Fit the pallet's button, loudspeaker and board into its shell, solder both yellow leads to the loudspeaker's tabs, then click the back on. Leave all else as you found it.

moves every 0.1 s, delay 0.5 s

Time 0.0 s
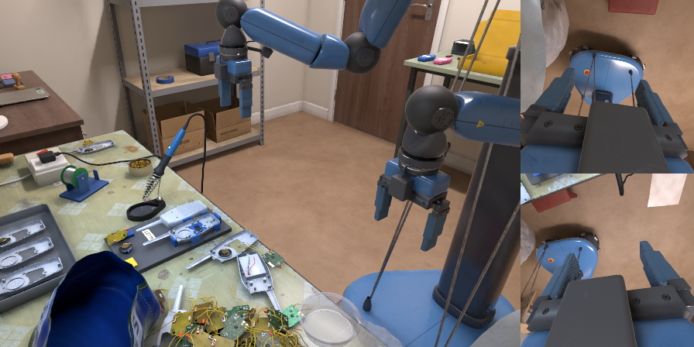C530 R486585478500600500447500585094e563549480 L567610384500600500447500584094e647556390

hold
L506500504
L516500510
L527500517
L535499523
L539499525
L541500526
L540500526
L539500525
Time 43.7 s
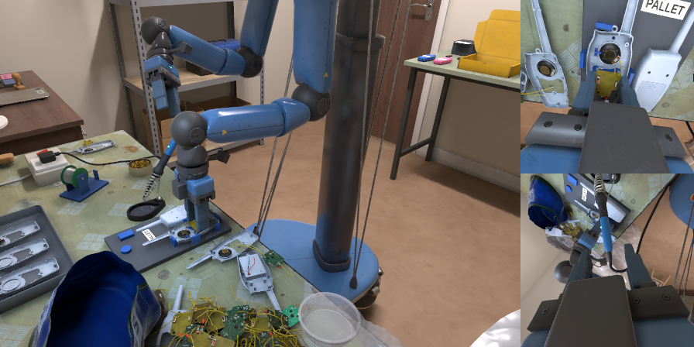C530 R444585476521574436532557576051e493571556 L466634423499600499439500580035e533575467

L500493501501500500492
L500493502504500502500
L499497503507500505492
L500499504510500508500
L500498505512500509492
L499498504511500508492
L499499503508500506492
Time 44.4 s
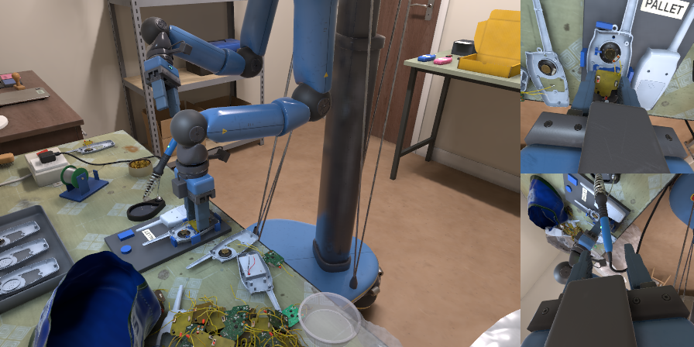C530 R444585476521574436532557576051e493571556 L466632423499600501440499580039e533575467

L500499501504500503500
hold
L500500500500500500492
L500500501500500500492
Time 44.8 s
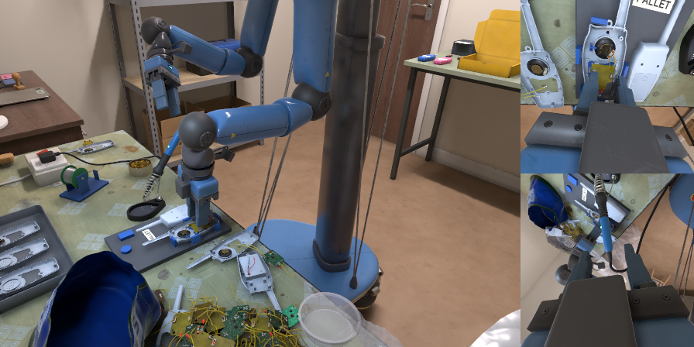C530 R444585476521574436532557576051e493571556 L466631425489598514440482578031e533575468

hold
hold
hold
L500500500500500500494
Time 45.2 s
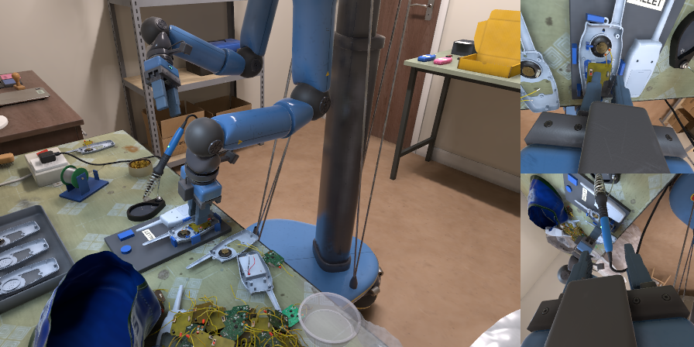C530 R444585476521574436532557576051e493571556 L466631425484596522442473577023e533575468

hold
L500500500500500500494
hold
hold
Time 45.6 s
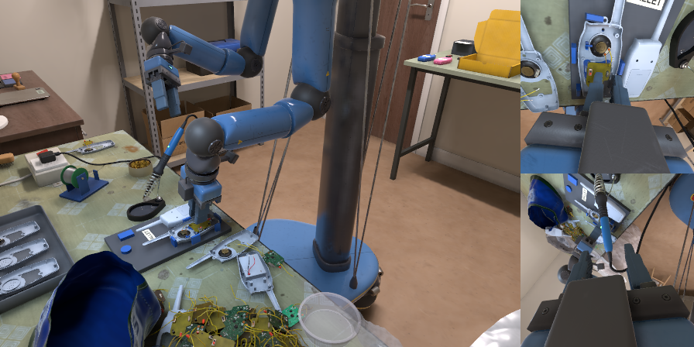C530 R444585476521574436532557576051e493571556 L466631425484596522442473576015e533575468

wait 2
L500500500
L500504500
L500509499500500500503
L500510499500500500503
L500508500500500500503
L500509500500500500503
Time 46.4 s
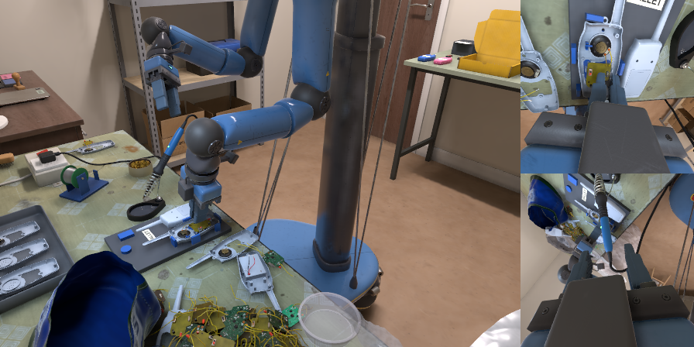C530 R444585476521574436532557576051e493571556 L466631425484596522442473576009e533575468

L500512500500500500497
L500515500
L500517500
L499517501
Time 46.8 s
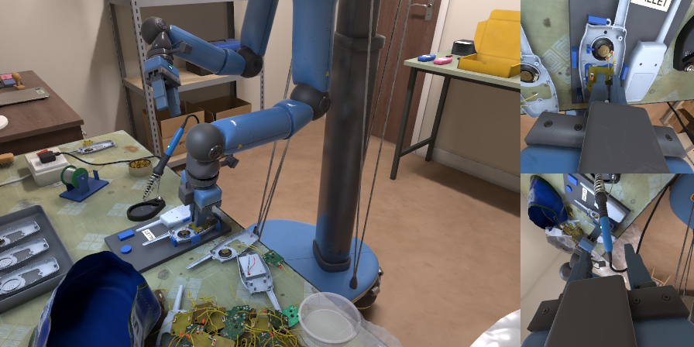C530 R444585476521574436532557576051e493571556 L466634425483596522442473576011e533575468

hold
L499517501
hold
hold
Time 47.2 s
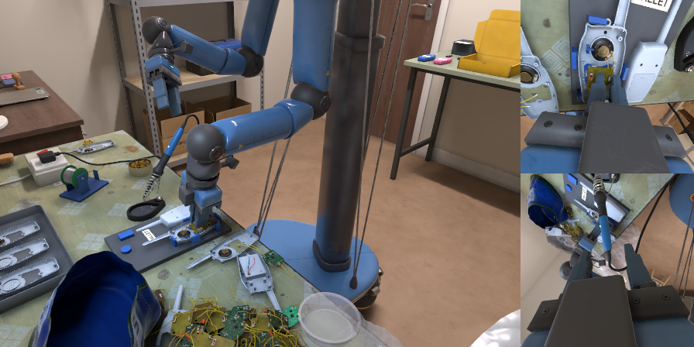C530 R445585477521574435531558575051e493571556 L466634425483596521442473577009e532575468

hold
R499508491 L499504501
R499516485500499500500 L499491500
R500518484 L498475496500502504500
R502517486500499500500 L497463490499503510500
R504517487500498500500 L498464486499504514500
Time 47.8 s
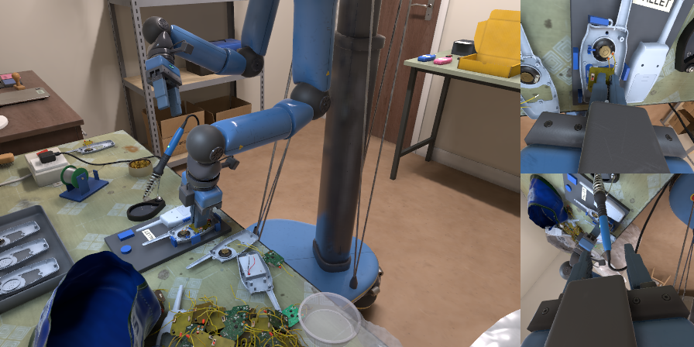C530 R445585477521574435531558575051e493571556 L466635425483596521442473577007e532575467

R504518486 L498468483500505516500
R503518485 L496471480500505516500
R501515487500499500500 L495474480499505515500
R500509492 L496479484499504513500
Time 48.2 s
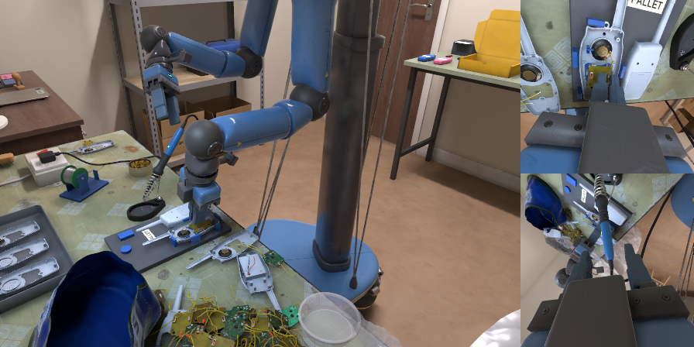C530 R444590472521574436531557576051e493572555 L465630424482596522443472577006e533575468

L498484490500503509500
L500491496500501505500
hold
L500500500500500500500
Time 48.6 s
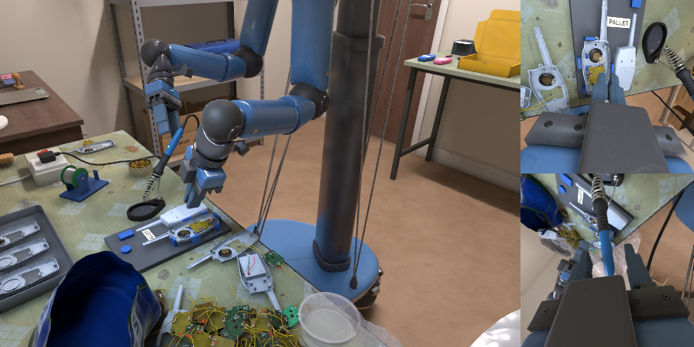C530 R446598466523574436529557576051e493571553 L464615417462590523456460581006e531575468

hold
hold
hold
R500500501 L500500501
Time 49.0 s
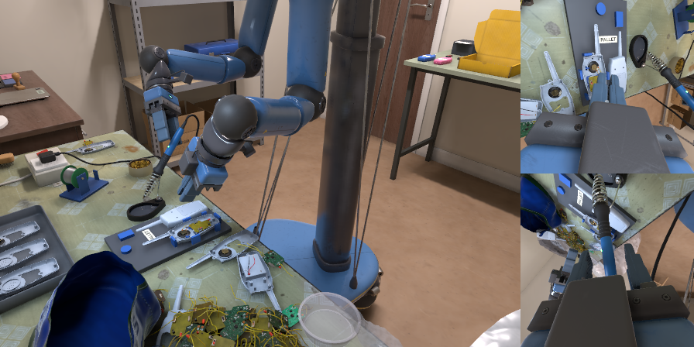C530 R446600463523574436529557577051e492570552 L463608412450583525466455583006e530575466

hold
L499500501
hold
hold
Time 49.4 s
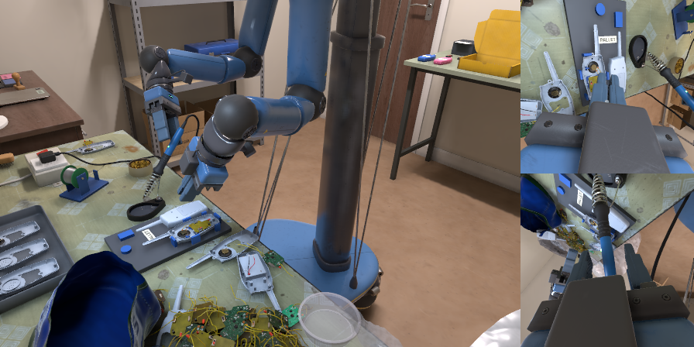C530 R446600463523574436529557577051e492570552 L463608412450583525466455583006e530575466

R500499500
R501502498
R502506494
R503509491
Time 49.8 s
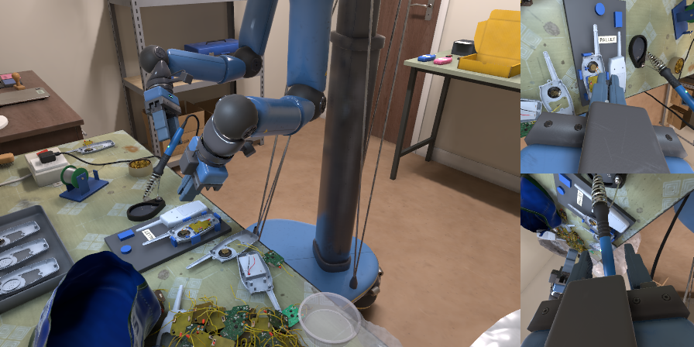C530 R446600464523574436529557577051e492571552 L463608412450583525466455583006e530575466

R504510491
R503507493
R502503497
hold
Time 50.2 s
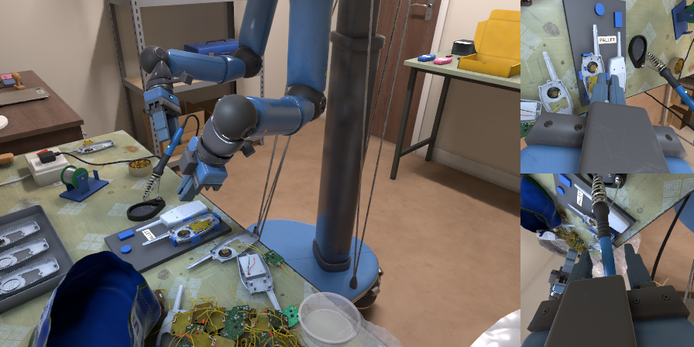C530 R446602462523574436529557577051e492570552 L462608412450583525466455583006e530575466

hold
R500500500500500501492
hold
R500500500500500500500
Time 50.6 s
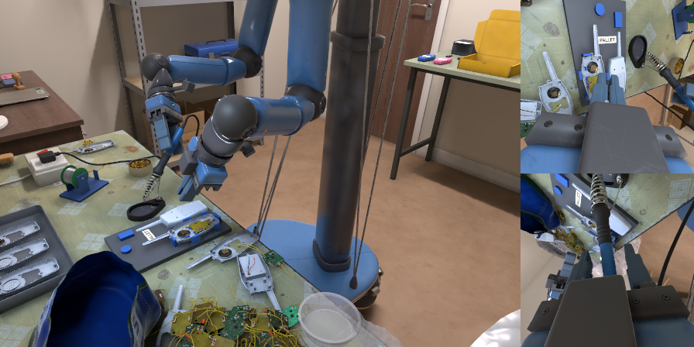C530 R448605459523574436529557577051e492570551 L462608412450583525466455583006e530575466

hold
R500500501500500500492
hold
R500500500500500500492
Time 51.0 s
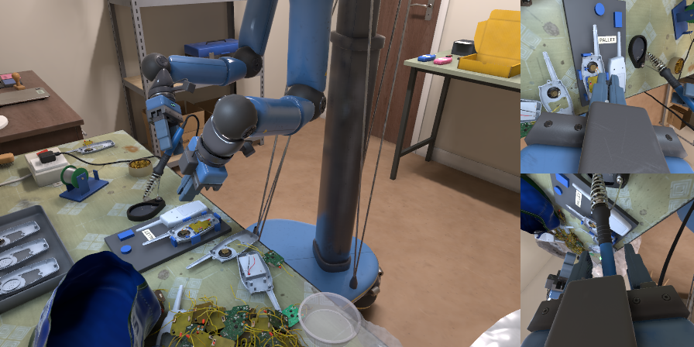C530 R448605459523574436528557577051e493570551 L462608412450583525466455583006e530575466

hold
R500499500500500500492
hold
R500500500500500500492
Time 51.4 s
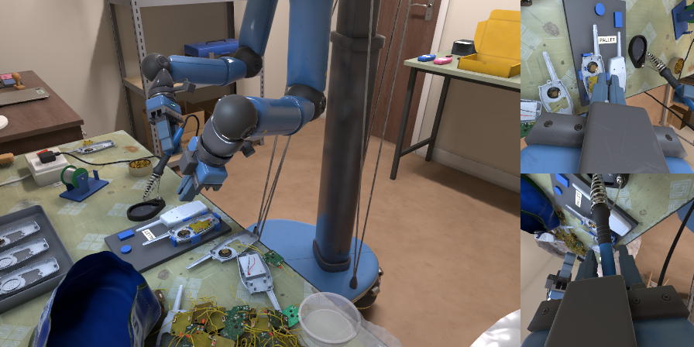C530 R448605460523574436528557577035e493570551 L462608412450583525466455583006e530575466

hold
hold
hold
R506490505
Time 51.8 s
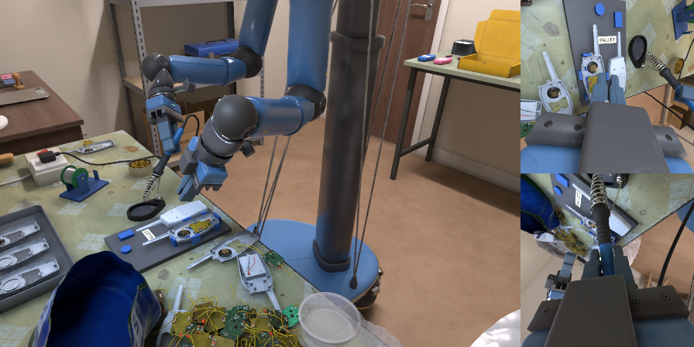C530 R448605460523574436528557577022e493570551 L462608412450583525466455583006e530575466

R513479510
R517474513
R518472514
R518472515
R516473516500500499500
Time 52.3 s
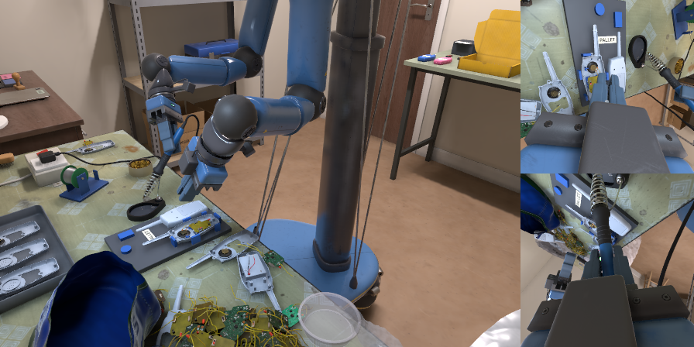C530 R448603460523574436529557577021e493571551 L462608412450583525466455583006e530575466

R504478522498501498500
R490486529497503498500
R474495532496505497500
R463504532494506496500
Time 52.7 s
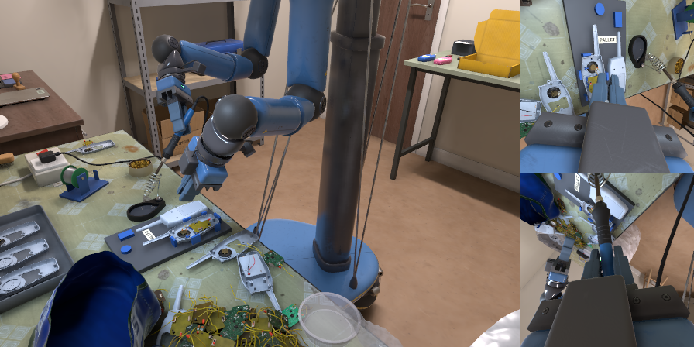C530 R455593466522574436528557577021e497572555 L462608412450583525466455583006e530575466

R457509530493507496500 L500500500
R455511527494508496500
R454512525494508496500
R454512525494508496500
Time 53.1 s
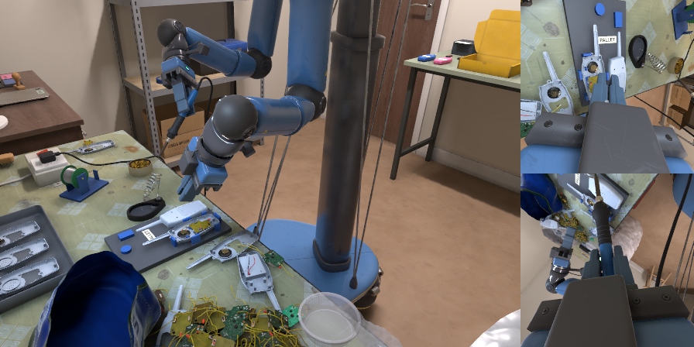C530 R452585478522570432534560573021e500573561 L463608412450583525466455583006e530575466

R455511526494508496500
R456512526494508497500
R460512523494507497500
R467513519495506497500
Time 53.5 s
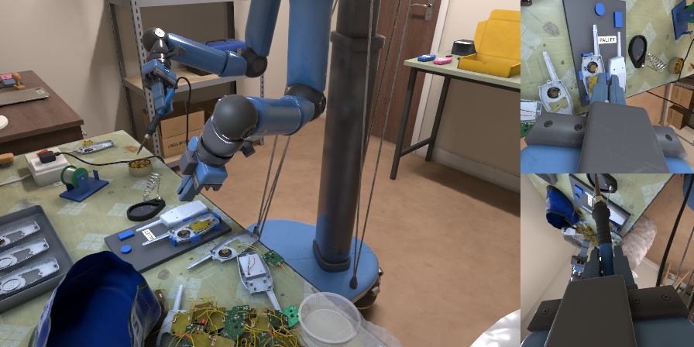C530 R433590491518561423545564562021e495573563 L462608412450583525466455583006e530575466

R480516511
R493517503500502500500
R500511500500501500500
hold
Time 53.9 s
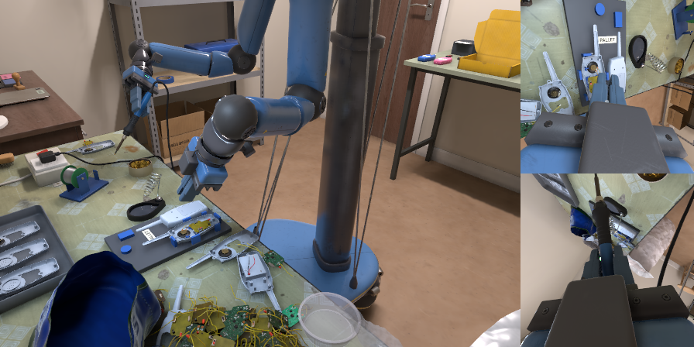C530 R414595502512552416556567549021e485570565 L462608412450583525466455583006e530575466

hold
hold
R500500500
hold
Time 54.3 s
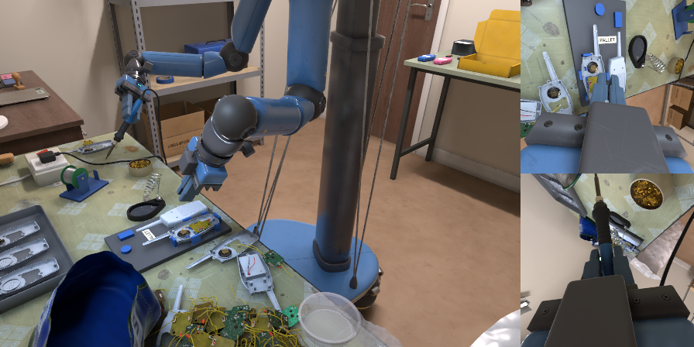C530 R408601505510550414558567546021e482569566 L462608412450583525466455583006e530575466

hold
hold
hold
hold
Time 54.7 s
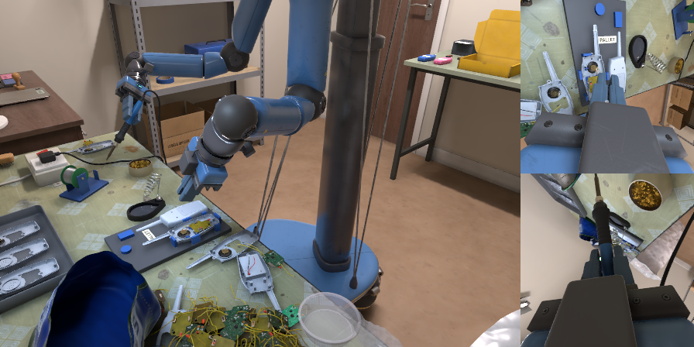C530 R409601505510550414558567546021e482569566 L462608412450583525466455583006e530575466

hold
hold
hold
hold
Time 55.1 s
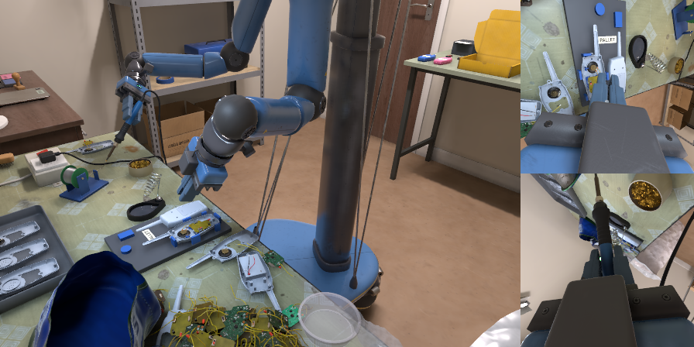C530 R409602505510550414558567546021e482569566 L462608412450583525466455583006e530575466

R498504499
R497508498
R496507499
R496504500
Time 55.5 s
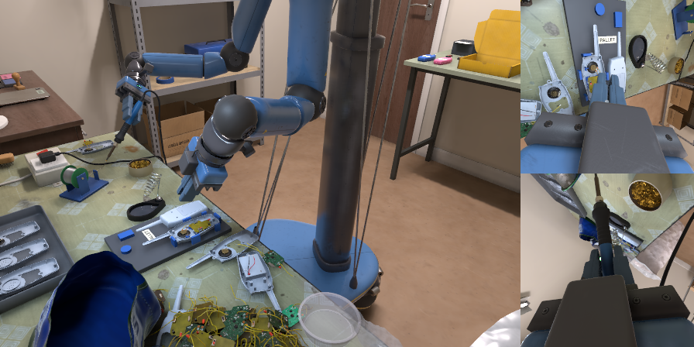C530 R409602505510550414558567546021e482569566 L462608412450583525466455583006e530575466

hold
hold
hold
hold
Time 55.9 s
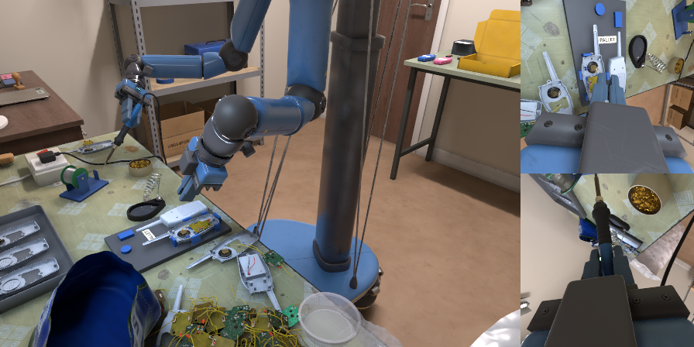C530 R407604505510550414558567546021e480568566 L462608412450583525466455583006e530575466

hold
R500500501
hold
hold
R499499500
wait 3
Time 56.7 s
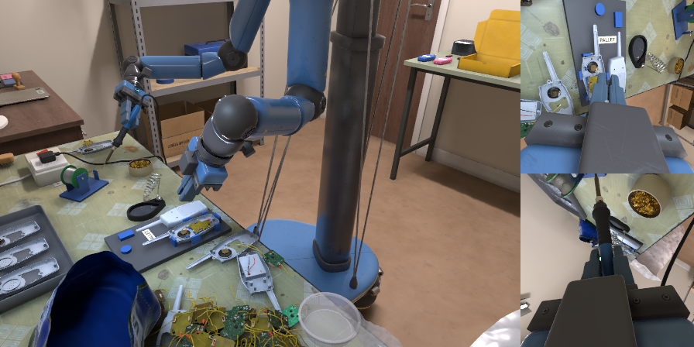C530 R407605505510550414558567546021e480568566 L462608412450583525466455583006e530575466

hold
hold
hold
hold
hold
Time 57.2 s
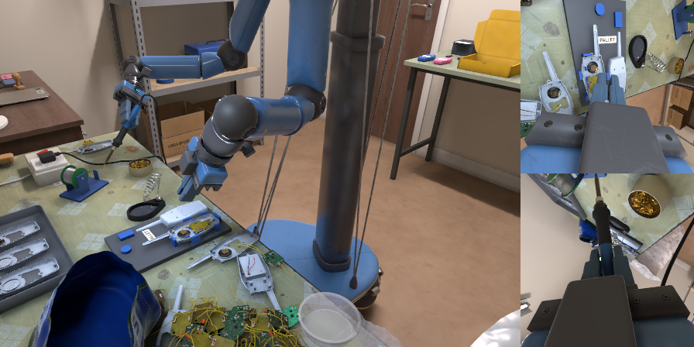C530 R407604505510550414558567546021e480568566 L462608412450583525466455583006e530575466

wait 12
R499500501
hold
R500499500
hold
R500498500
R501490499
R503481495
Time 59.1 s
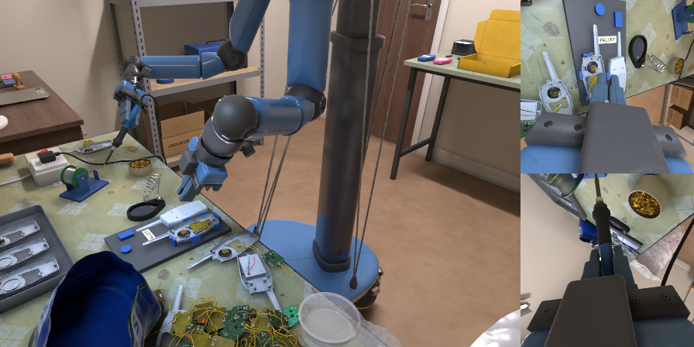C530 R406605505510550414558567546021e479568566 L462608412450583525466455583006e530575466

R511479483500497497500
R519481471500495493500
R524482462500494491500
R527483458500493490500
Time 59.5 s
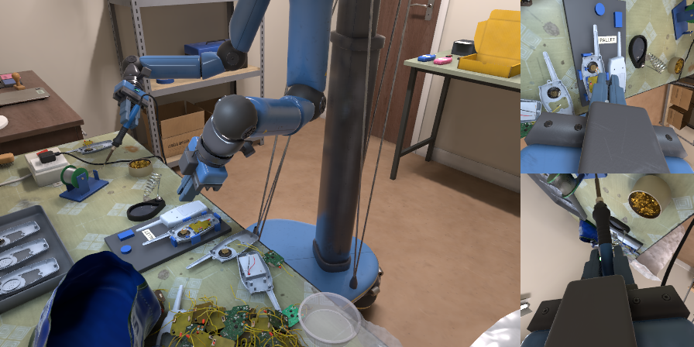C530 R406604505510550414558567546021e479568566 L462608412450583525466455583006e530575466

R527482457500493490500
R527482458500493490500
R528486458500493489500
R529490457500494489500
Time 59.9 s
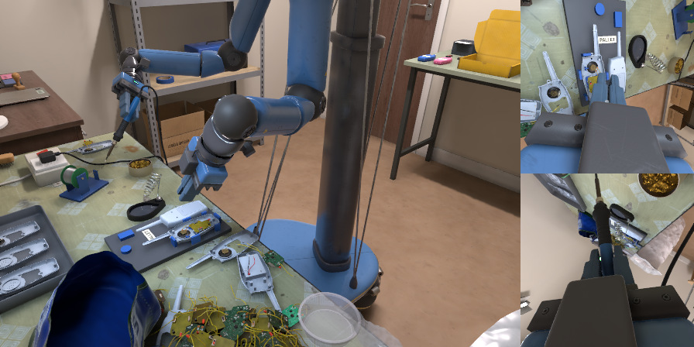C530 R412595496517549415561563549021e480568562 L462608412450583525466455583006e530575466

R531496457500493490500
R532501459500493490500
R532506460500493489500
R532511461500493489500
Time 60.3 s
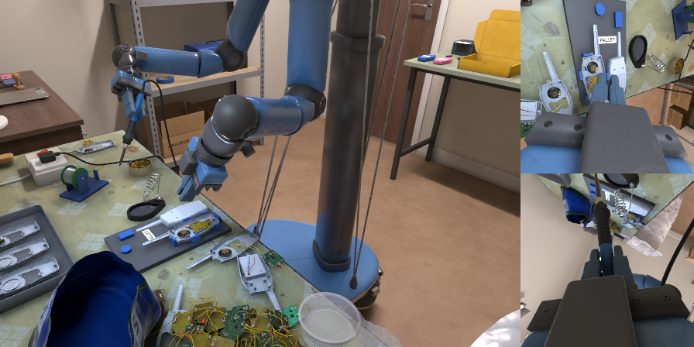C530 R423589479532547417564554555021e478566556 L462608412450583525466455583006e530575466

R531514463500494490500
R529516467500495491500
R522518474500496494500
R515519481500498497500
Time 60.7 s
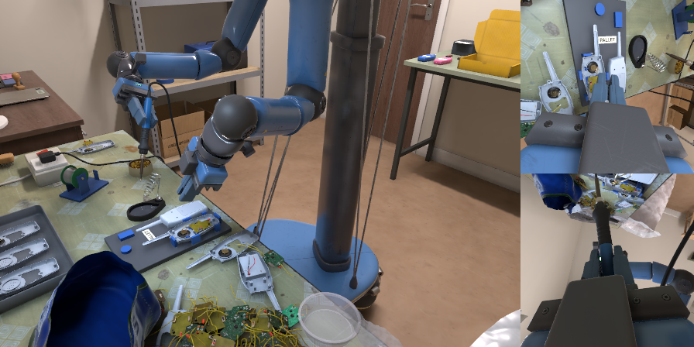C530 R436587460548540422565543562021e476564547 L462608412450583525466455583006e530575466

R509519487500499498500
R506518491
R503511495
hold
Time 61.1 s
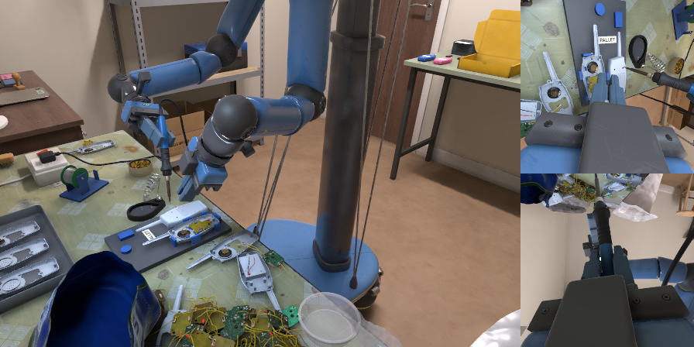C530 R451594441562531428565532569021e473556534 L462608412450583525466455583006e530575466

hold
hold
hold
R500502502
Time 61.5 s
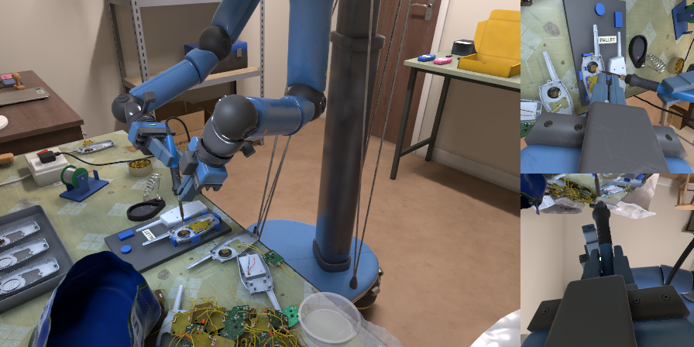C530 R455602436564529429564530570021e470551528 L462608412450583525466455583006e530575466

R501504502
R501504502
R500502501
hold
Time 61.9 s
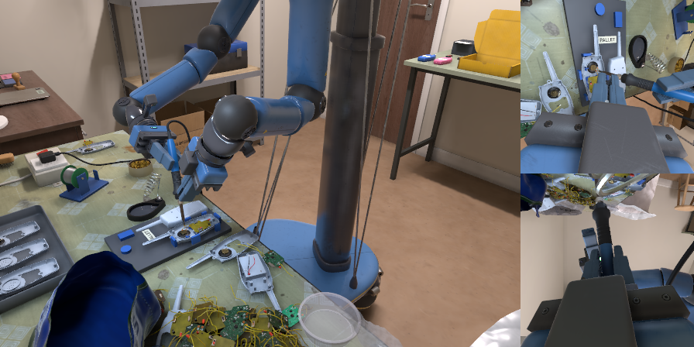C530 R455602436564529429564531570021e470551528 L463608412450583525466455583006e530575466

hold
hold
hold
hold
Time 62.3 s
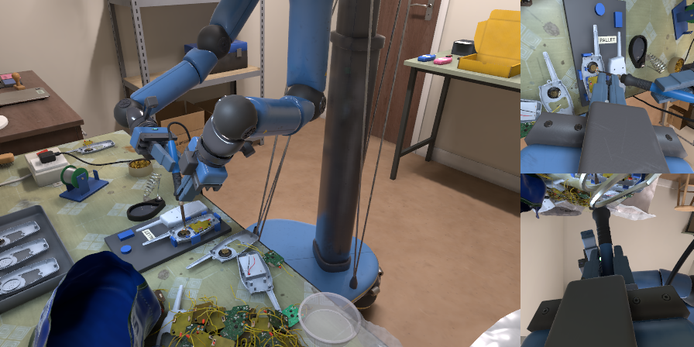C530 R455604436564529429564531570021e469551528 L462608412450583525466455583006e530575466

hold
hold
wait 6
R499497500
R498494499
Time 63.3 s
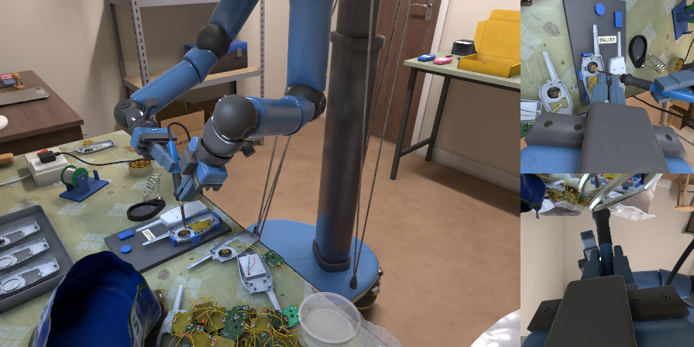C530 R455604436564529429564531570021e469551528 L462608412450583525466455583006e530575466

R496496499
R495500499
R496503500
R499504500
R500502500
hold
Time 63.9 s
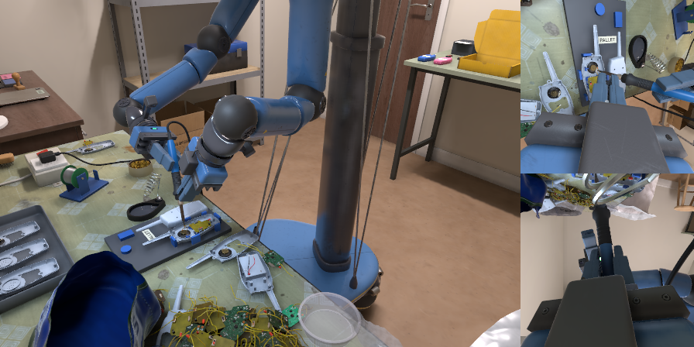C530 R455603436564529429564530570021e470551528 L462608412450583525466455583006e530575466

hold
hold
hold
hold
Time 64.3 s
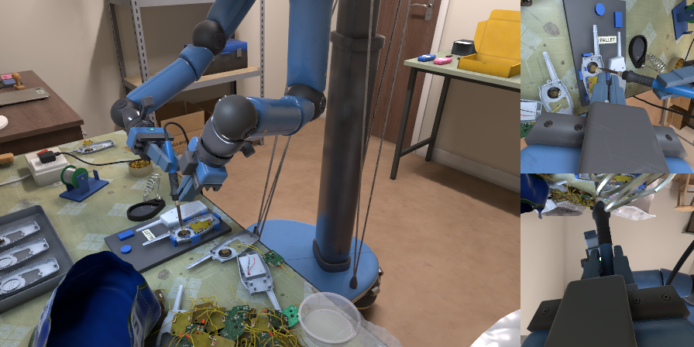C530 R453604436564529429564531570021e467548526 L462608412450583525466455583006e530575466

hold
hold
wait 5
R498491506
R498482512
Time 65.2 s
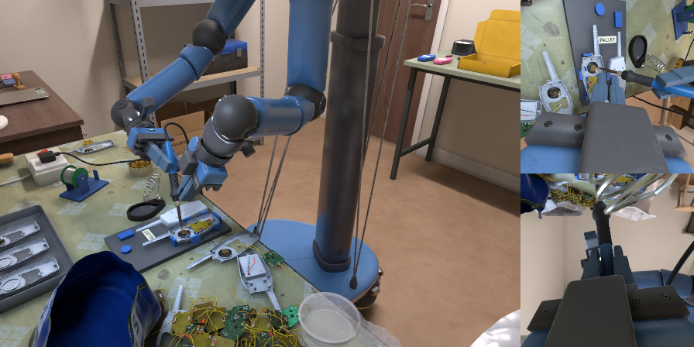C530 R453604436564529429564531570021e467548526 L462608412450583525466455583006e530575466

R501480514501499505500
R505483515501499509500
R508485516502500512500
R510486517502500515500
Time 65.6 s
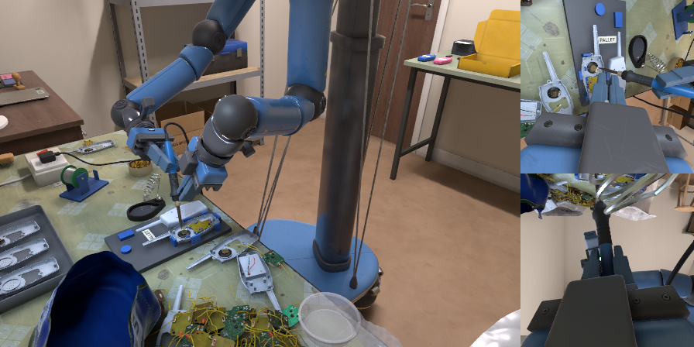C530 R453603436564529429564531570021e467548526 L462608412450583525466455583006e530575466

R511485517502500516500
R512485518503500517500
R512486518503500517500
R511486518502500517500
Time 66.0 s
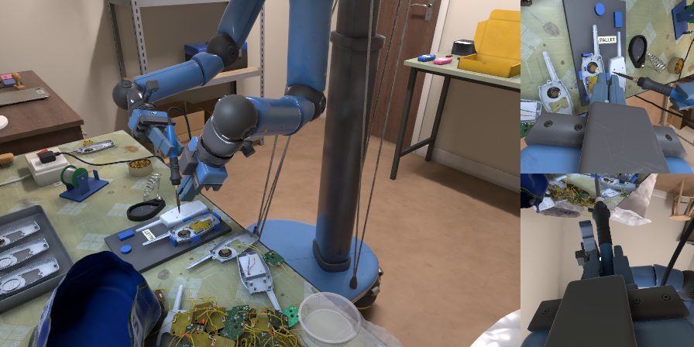C530 R454595444560539430560536571021e478561538 L462608412450583525466455583006e530575466

R510485519503500517500
R509485521503500517500
R505490524503500516500
R497497528503500516500
